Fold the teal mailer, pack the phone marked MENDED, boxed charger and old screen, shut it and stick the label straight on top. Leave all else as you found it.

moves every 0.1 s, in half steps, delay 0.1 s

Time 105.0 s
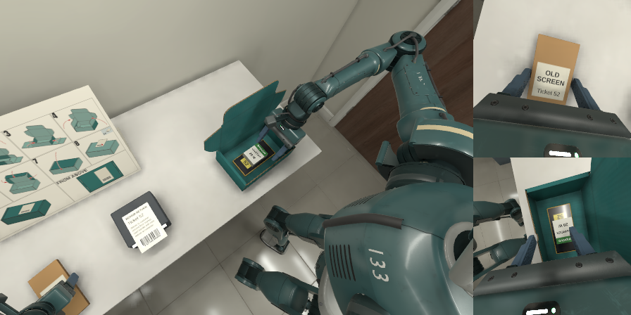C566 R542656331471593476437500577066e624593379 L403684233473593527570499571080e481607185

L499502498498500501497
hold
L499502498500500500497
hold
L499502498500500500497
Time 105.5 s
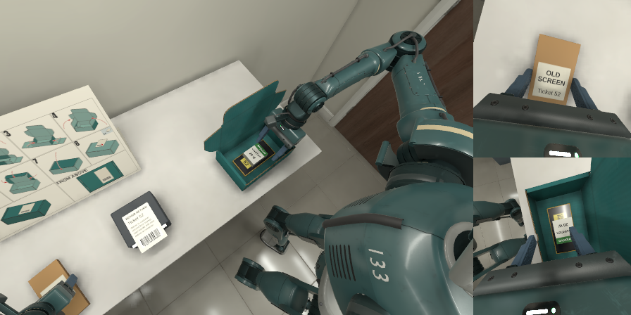C566 R542656331471593476437500577066e624593379 L403684232473593527570500571075e481607185

hold
L500502500498500501497
hold
hold
R502478499500514496500 L500472500500500500497e496478495
R504456498500528491500 L501438502
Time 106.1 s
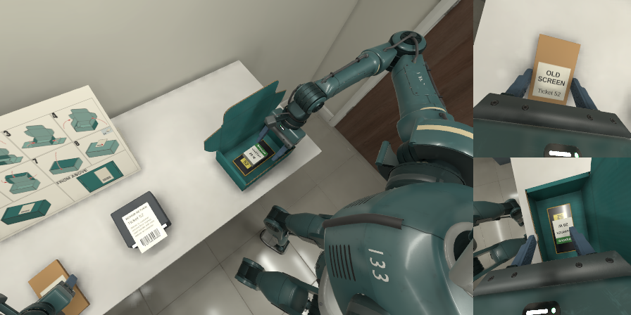C566 R542656331471593476438501578066e624593379 L403683232473593526570500571075e481607184

R505446497501532488500 L507410510500506500500
R506448499501532488500 L518404516496516497500
R504448500501534488500 L526402523496524497500
R506448499501534488500 L534406526495528498500
R505448497501534488500 L548414526495530498500
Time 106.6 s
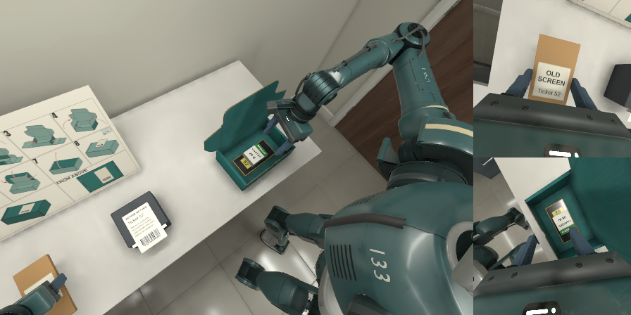C566 R544640330475596486467505594066e620587379 L408658236478594528580501560075e481595178

R506448499501532488500 L559424523495532498500
R504448500501532488500 L576444517496534497500
R504448498501532488500 L590462513498534496500
R504448498501534488500 L599482509499532498500
R504448500502534490500e480464494 L605494506499530498500e526488452
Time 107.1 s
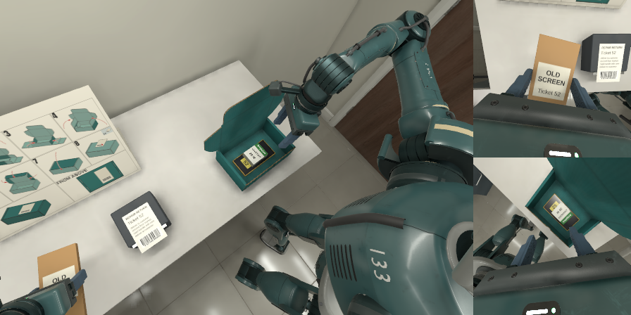C566 R545628330482598493494506600066e615581379 L426644240487595529593501536075e484590170

R506448499502534490500e481462493 L605500504498530496500
R506448499499534489500e483464492 L604500505500530496500
R507450497499532489500 L599502504501528497500
R514456496501532488500 L595502504501526497500
R523464493501532488500 L582502501499522498500
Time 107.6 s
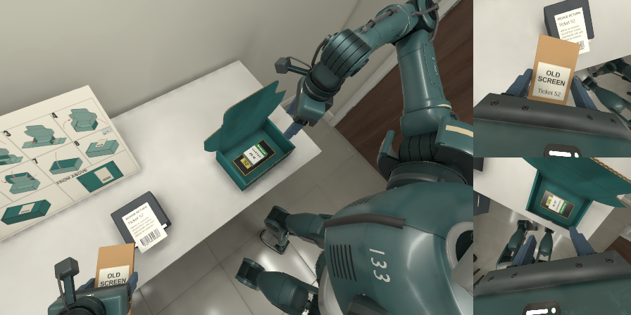C566 R546614329490599498525505597066e610572377 L453644241496595531599501511075e491589159

R531472490501534488500 L565502503499518498500
R538480487499534489500 L538500502499510498500
R541486488500530491500
R527492492501520493500
R512498497
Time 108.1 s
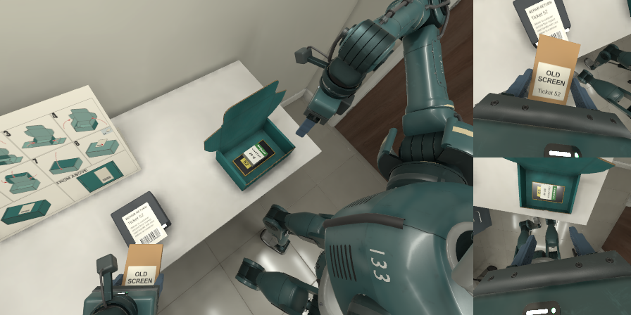C566 R555608326499600500552501586066e611567376 L464644242500595530600500500075e494589155

hold
hold
R500500500
B497497496
B493491490
B487485483
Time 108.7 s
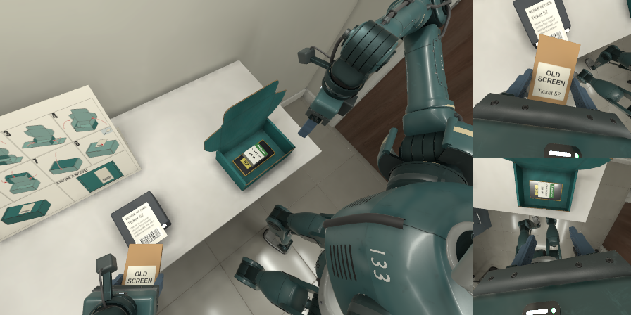C566 R556608326501600500553500585066e612567376 L465644242501595530600499500075e494589156

B482479477
B477474471
B473471466
B470468462
B469466460
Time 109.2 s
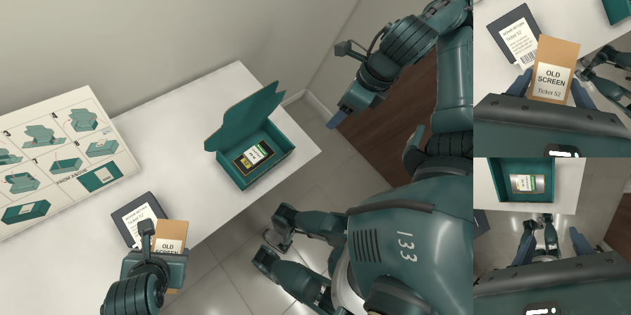C566 R578608334501600500561500580066e638567378 L479644258503595530600499491075e501589169

B469465460
L500500500 B469465460
B470467462
B472470464
B475473469
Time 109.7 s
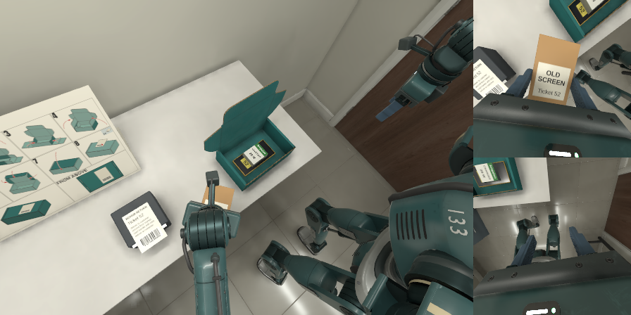C566 R615608341500600500572500570066e680567376 L506644281508595529597500476075e514589190

B480477474
B485482480
B490489486
B495495494
hold
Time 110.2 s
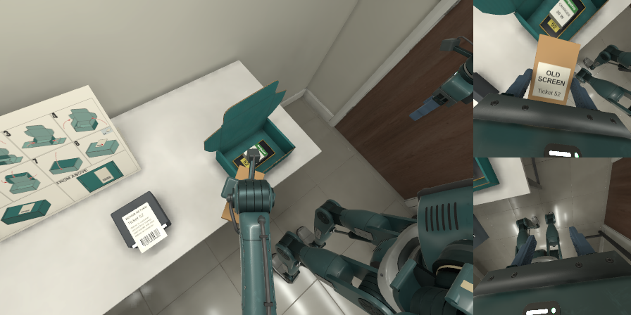C566 R638608343500600500577500563066e706567372 L524644292510595528595500468075e524589201

hold
hold
hold
L508498536502510499500
L514500573502522499500
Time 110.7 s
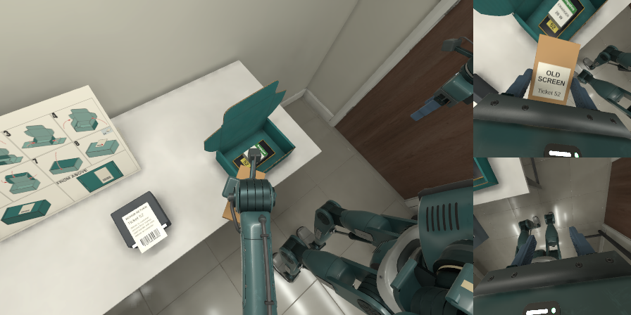C566 R638608343500600500578500563066e706567372 L524644292510595529595500468075e524589201

L521500601502530499500
L524500608502532499500
L529504610504534498500
L535514603503536496500e497508612
L543534583505536497500e504510589
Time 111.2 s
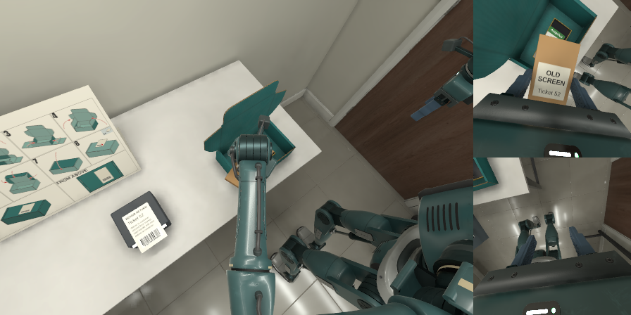C566 R638608343500600500578500563066e706567372 L530644317519595526583499445075e519590226

L555552561505534497500
L554556536505528497500
L545548521505522497500
L526530508504512500500
hold
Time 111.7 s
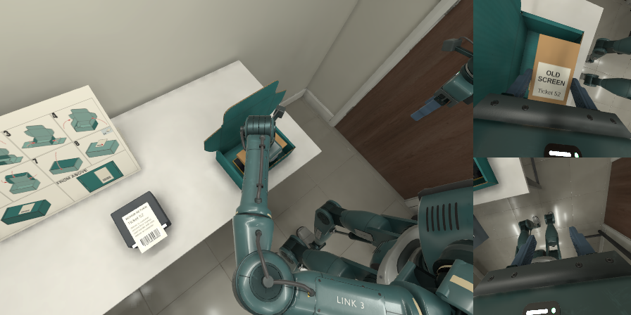C566 R638608343500600500578500563066e706567372 L542656331529593523565499424075e521595244

L500500500
hold
hold
hold
L485522511
L471546522
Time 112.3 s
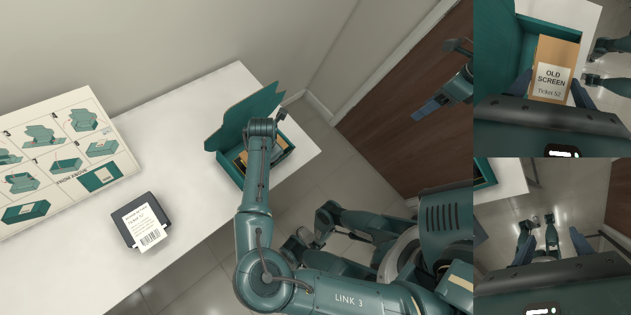C566 R638608343500600500578500563066e706567372 L543658332529593524563500423075e521597245

L474562521
L485560511500502500500
L495550503
L498538501500500500511
L500522500
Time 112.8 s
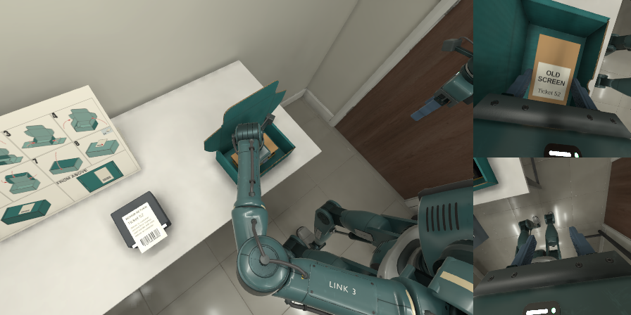C566 R638608343500600500578500563066e706567372 L539671335529593523562500422075e523603249

hold
hold
hold
hold
R472510511502492508497 L502464499e495474494
R444522522504484518500 L504428494500500500497
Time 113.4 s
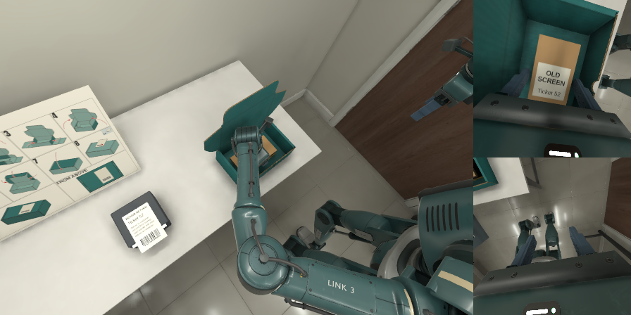C566 R638608343500600500578500563066e706567372 L539674335529593523563500422086e523605249

R427530528507480523497 L510414478502496499500
R420530531507478525500 L511422457504492498497
R414530533510478526500 L487434453509482496500
R414532533510478526500 L456448459514472491497
R412532534511478528500e476522509 L438454463515468489500
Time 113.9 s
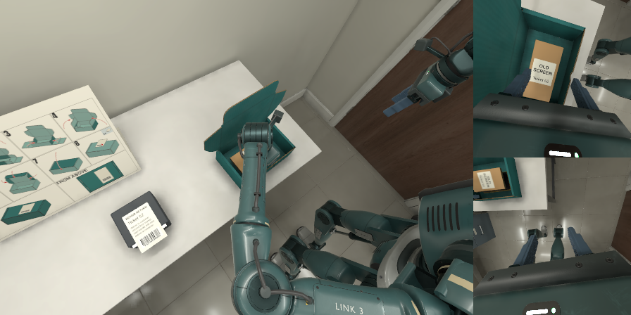C566 R620615350481598504565510575060e700572375 L539655328528592529568502427080e520596238

R412532534511478528500e477522508 L437456463515468489497
R414532533513478527500e473524508 L435454464515466491500
R414532533514480526500 L437454463515466491497
R414532533514480526500 L435454464516466492500
R412532534514480526500 L437456465516466492497
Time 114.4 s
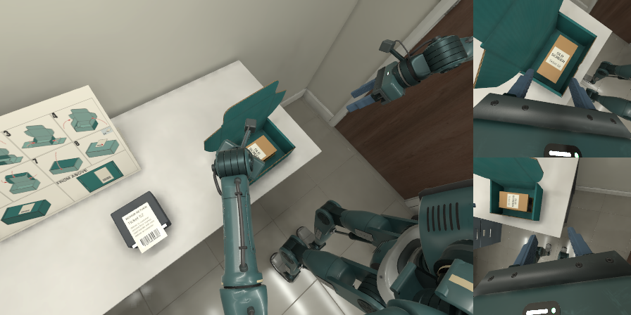C566 R597624359457590508546514588060e693578377 L523643319524584549587504451071e520594217

R412532534517480527500 L438458467515468491500
R414532533517482527500e469530504 L437462474517468490497
R416532533516482525500 L441478492517466490500e507492472
R420530531518484525500 L451496514515466491497e504500494
R429526529516486521500 L461514534514470493500e496504511
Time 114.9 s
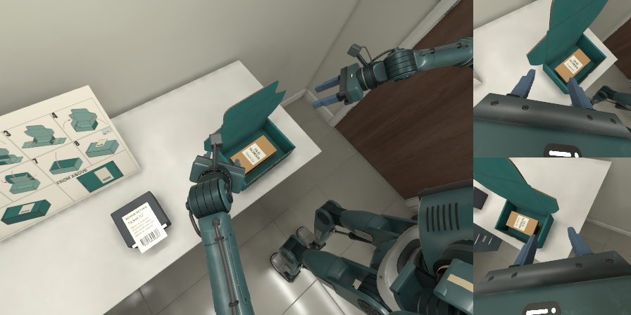C566 R575632367436576510527510596060e684586378 L506633312513573567598501480065e523592203

R442522523515488517500 L469526543513474494500e493508523
R467512513510492511500 L483518530507484497500e494506520
R489504505 L495508513
hold
L502498499
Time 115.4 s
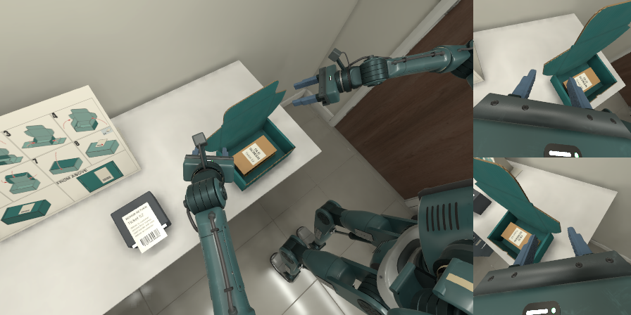C566 R563637372427567512518503598060e678592378 L500637319503567574600497499062e522594207

hold
hold
L500500500
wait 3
R475522503 L503522525
R452544505500502500500 L505544548
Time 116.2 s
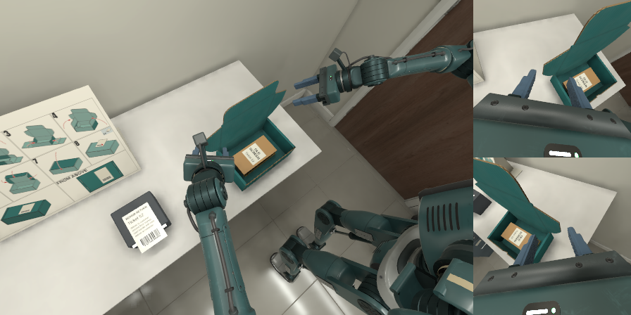C566 R563637372426567512518502598060e678592378 L500637319502567574600497499062e522594207

R441556506 L506556559
R447548505 L505548553
R467526496 L511528533500502500500
R488508488500502500500 L514510511500500500500
R501500484500512500500 L516500492500488500500
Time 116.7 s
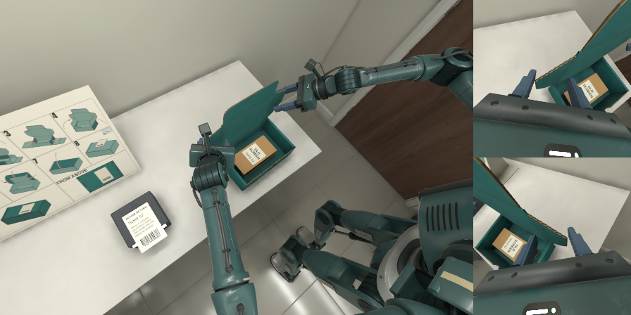C566 R551648372427567512519503598060e665598376 L502648332503567574600497498062e520598219

R509500481502522499492 L517498485500478500490
R511498477502530499500 L519498484500472500500
R508498474500532500485 L524498489500468500484
R503496472501534502500 L528498494500466500500
R496496469501534502484e457506485 L532500498500466500485e499500507
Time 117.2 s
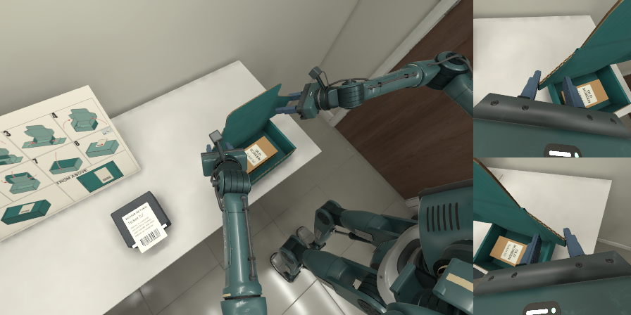C566 R554648368433568530542501591042e663601375 L506647327485568572598498522042e521595214

R494498474500536500500 L526502499498464501500
R493498475500536500484 L525500502498464501484
R491498480502536499500 L522498505500464500500
R490498483502534499492 L519498507501466502492
R490498487502530499500 L514498507501470502500
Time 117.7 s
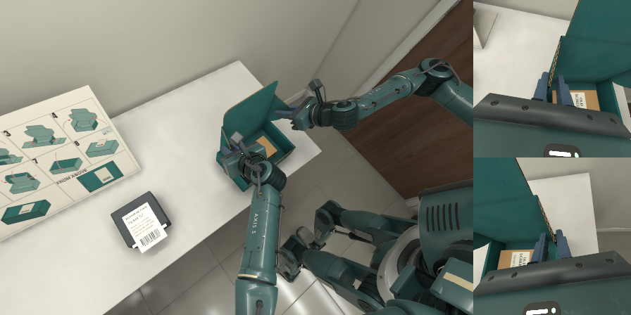C566 R552648362446568551569500572013e651603369 L512647328462568563585499552013e520597218

R491498491500526500500 L512500507500474500500
R490498493500522500500 L511500508498478501500
R493500494502520499488 L508500507498482501487
R499500498502512499500 L504500503500488500500
R502500499e497494499 L502500499
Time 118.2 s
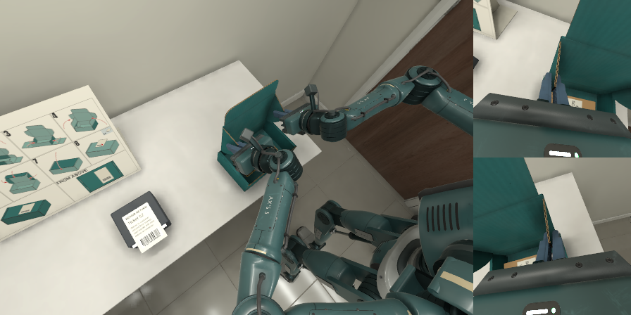C566 R551648360460567562583499555003e640605362 L513647329448567553572501569003e520600227

R501500497 L504500500
hold
L503500501
R499500498
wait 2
R505506491511498508500 L508506494511502508500
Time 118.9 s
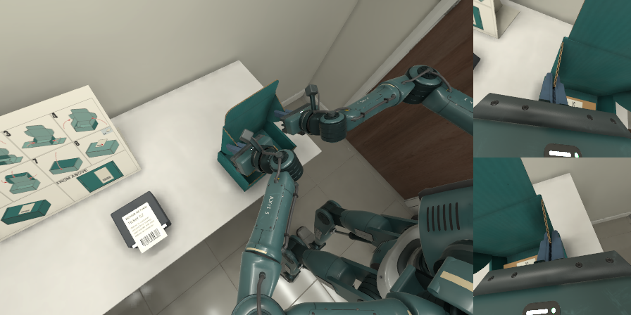C566 R551648360460567562583499555002e640604362 L513647328448567553571500570002e520600227

R512512483522498518500 L516512486522502518500e503520474
R515516480528498522500 L518516481526502523500e504524471
R513518481528498522500 L517518483526502523500
R514520482527498520500 L515520484525502521500
R512522483529498520500e491522486 L515522484527502520500
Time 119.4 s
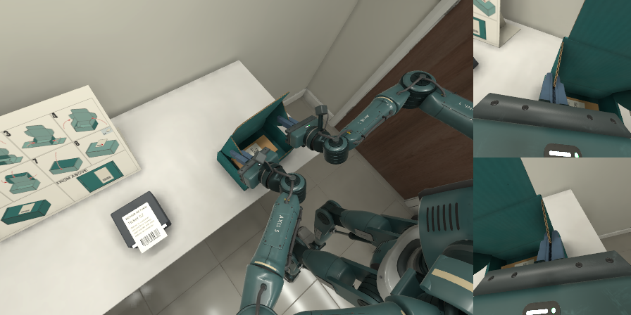C566 R554651357450545574583503555002e641609362 L516650325438544565572498570002e521605222

R510524484529498520500e491522485 L513524485527502520500
R510524484529498520500e488528479 L514526487527500520500
R509526487529500520500e486532475 L512526488526500519500
R507526488526500519520 L511526490524502518500
R503518492518498509500 L508520494514502511500
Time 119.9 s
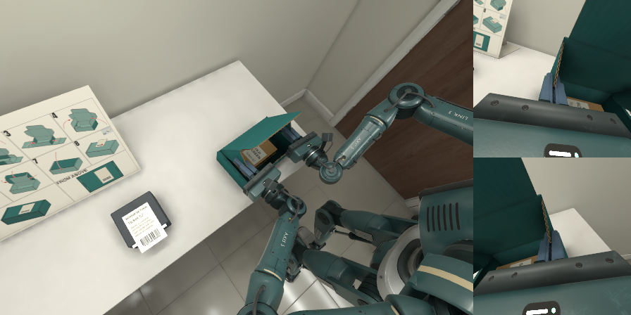C566 R557656353444512582582506556002e638616357 L519655321432512572572496569002e524616220

hold
hold
R504502498498500496500 L502506499
R514500482499492487500
R526498466500482476500
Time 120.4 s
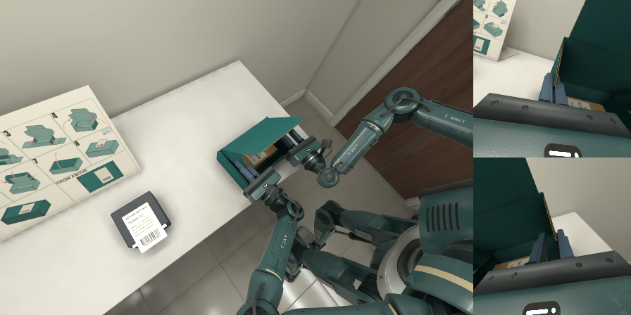C566 R558657352442508581582504558022e637619355 L520656321432505573573495568002e525620221

R533494458499478470500e515466528
R533488462498478468540e515460528
R531478472497478470500e522452532
R532468483497478470500
R534460493499478470500
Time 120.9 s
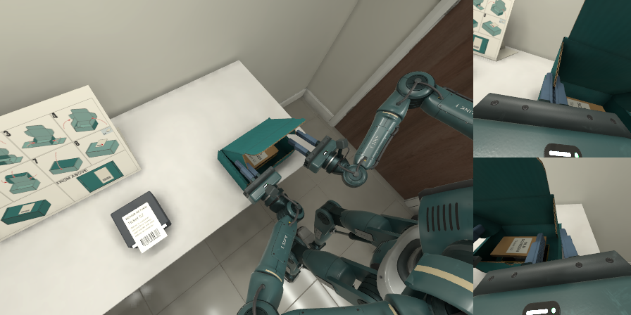C566 R566654343431526568567486573036e642610362 L520656321432506574573495568002e525619220

R532456498499478470500
R527456501499480470500
R521456501499480470500e539428526
R514456502497478470500e540422519
R507454506497478470500
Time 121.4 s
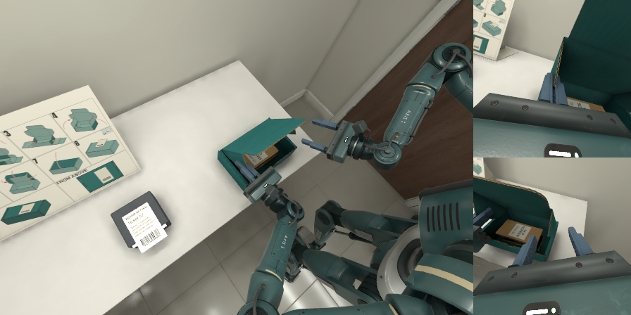C566 R573642342429546553544471585062e652593371 L520656321432506574573495568002e525619220

R499454507499478470500
R491454509499478470500
R483454510496478469500
R477454513496480469500
R475454512499478470500
